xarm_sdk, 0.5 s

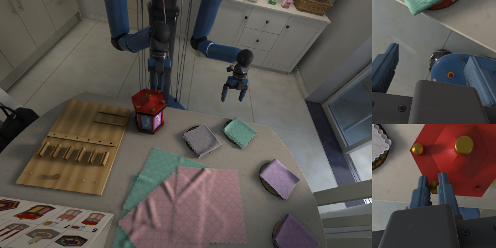R 385 -60 206, 50 -3 -87, -6 -100 0, 15. L 365 340 106, 26 0 -97, 0 -100 0, 94. Base. Camera 965 -120 768, -55 22 -81, 16 98 15
right.set_servo_cartesian([385.1, -60.4, 206.3, 179.8, -29.9, -3.3])
right.set_gripper_position(135)
left.set_servo_cartesian([364.7, 339.6, 106.5, -179.8, -15.1, -0.2])
left.set_gripper_position(850)
base.move(0.0, 0.0, 0.0)

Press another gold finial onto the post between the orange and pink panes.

right.set_servo_cartesian([385.1, -61.6, 188.2, 179.8, -29.9, -3.3])
right.set_gripper_position(0)
left.set_servo_cartesian([364.7, 339.7, 106.4, -179.9, -15.1, -0.2])
base.move(0.1, -0.1, 0.0)
